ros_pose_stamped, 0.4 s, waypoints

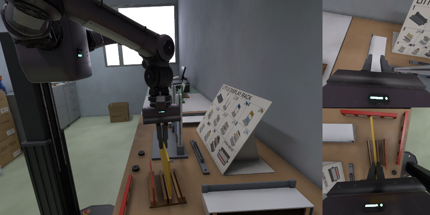R 462 -318 160, 1 -10 -99, -100 -10 0, 3. L 548 254 238, 65 7 -76, 10 -100 -1, 24. Base. Camera 453 -821 416, 2 96 -26, 100 -3 -5
right_pose: {position: {x: 0.4618, y: -0.3182, z: 0.1597}, orientation: {x: 0.740, y: -0.671, z: 0.039, w: 0.032}}
right_gripper: {position: 0.0030}
left_pose: {position: {x: 0.5477, y: 0.2536, z: 0.2380}, orientation: {x: -0.937, y: -0.043, z: -0.347, w: 0.022}}
left_gripper: {position: 0.0236}
base: {forward: 0.0000, left: 0.0000, turn_left: 0.000}

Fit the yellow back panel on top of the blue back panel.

right_pose: {position: {x: 0.4723, y: -0.2147, z: 0.2778}, orientation: {x: 0.740, y: -0.671, z: 0.039, w: 0.035}}
right_gripper: {position: 0.0000}
left_pose: {position: {x: 0.6232, y: 0.3092, z: 0.1277}, orientation: {x: -0.983, y: -0.002, z: -0.183, w: 0.002}}
base: {forward: -0.0001, left: -0.0001, turn_left: 0.000}
